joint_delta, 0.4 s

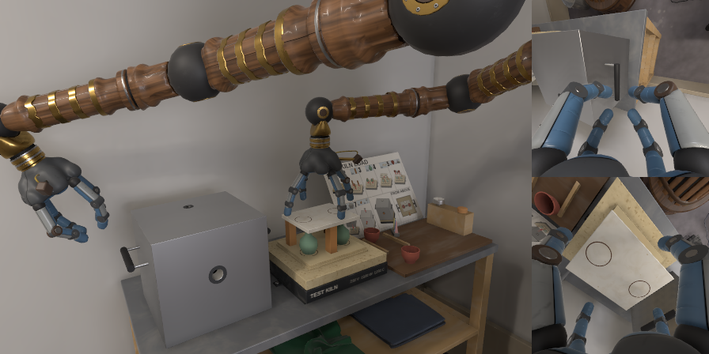R joints 27 71 -93 94 70 -88 -20, 679 -30 226, 1 0 -100, 3 100 0, 195, tips 0 -114 177, 97 0 179, 0 117 175, -97 0 179. L joints 13 84 98 53 -78 -105 -110, 718 604 299, 0 -46 -89, -71 63 -32, 47, tips 0 34 179, 34 0 178, 0 -34 178, -34 0 178. Torso joints 482. Base. Camera -170 613 600, 85 -46 -26, -49 -87 -5

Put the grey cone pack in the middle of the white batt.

R500521514512524484507500i500500500m500499500r500500500 L500500500500500500500501i500500500m500500500r500500500 B500500500
